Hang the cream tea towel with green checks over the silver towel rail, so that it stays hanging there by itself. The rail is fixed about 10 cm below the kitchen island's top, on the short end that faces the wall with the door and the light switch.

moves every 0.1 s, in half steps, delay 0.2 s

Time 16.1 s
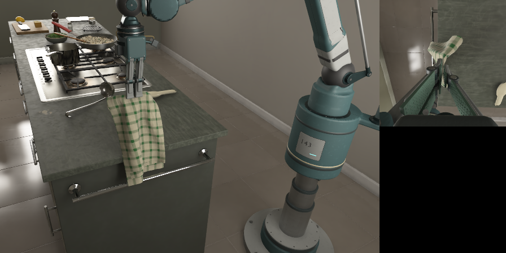C530 R457617512501600499452501588003e601489559

R467536559
R467536559
R472540551
R478546541
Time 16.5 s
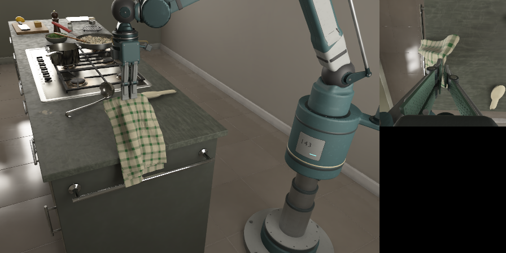C530 R450625525501600499452501588003e595493563

R487550523
R498548504
R511536480
R520518465
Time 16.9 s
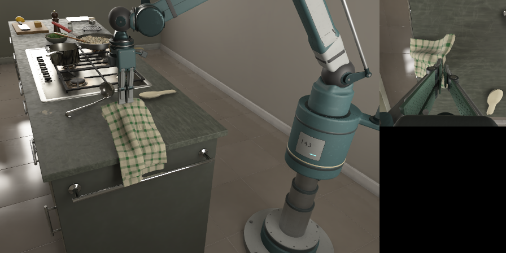C530 R445635534500600499452501588003e588497565

R524498455
R526484453
R528480453
R526486451
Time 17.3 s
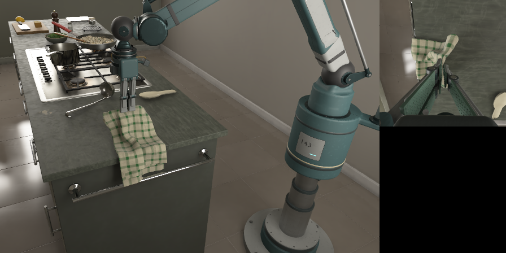C530 R448640528500600500452500588003e589497562

R526496449
R528506449
R528520451
R526532453500500500500
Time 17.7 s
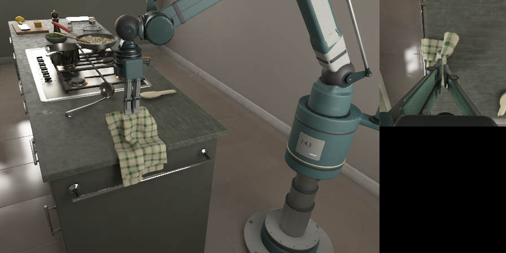C530 R454637517500600500452500588003e593494558

R522544459504500500500
R520552465508500502500
R515560469510500504500
R515564469512500507500
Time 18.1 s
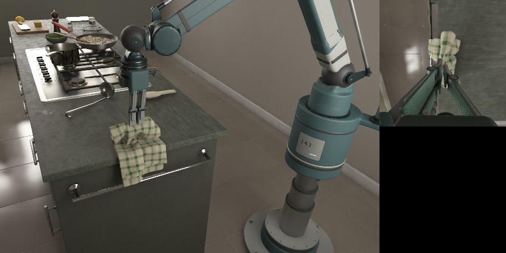C530 R460644507499600502452498588003e593495553

R522558459514500509500
R528550447518500509500
R533544439520500509500
R535542435518500509500
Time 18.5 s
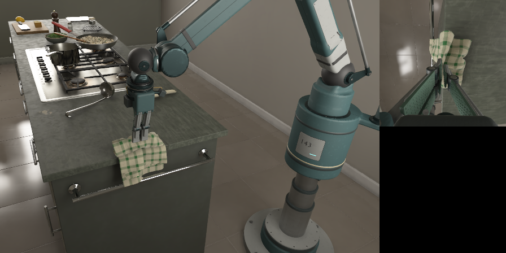C530 R464658499494599511453488587003e591499545

R537540436518500509500
R535542437520500511500
R533546439522502511500
R530552443522502511500
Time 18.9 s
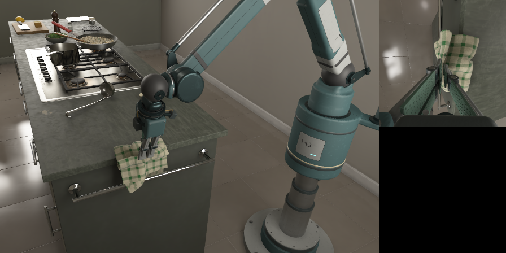C530 R472667485486596525454471584003e592504532

R528558447524500511500
R524564453524500511500
R520572461524500511500
R515576471524500511500
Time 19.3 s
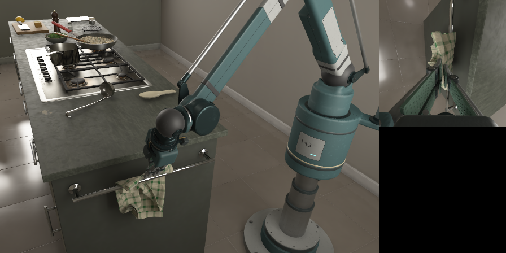C530 R479679473477588541458453578003e591514516

R511578480524502511500
R504580490524502511500
R498582502524500511500
R493582512525500513500
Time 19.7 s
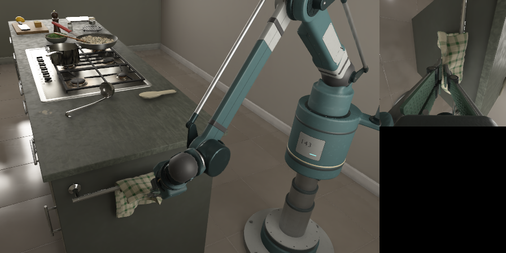C530 R482696466469577556464436567003e587531499

R487578523525500513500
R483572533525502513500
R476564543524502511500
R472556545524500511500
